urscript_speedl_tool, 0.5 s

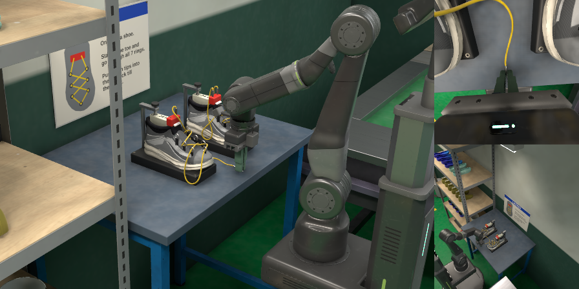R 88 844 1607, 0 100 0, 57 0 82, 5. Base. Camera 859, 1 44 90, 100 -3 0

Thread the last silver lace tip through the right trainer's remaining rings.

speedl(in_tool([-0.006, 0.000, 0.001, 0.00, 0.00, 0.00]), a=5)
rq_move(223)
set_base([0.000, 0.000, 0.000])
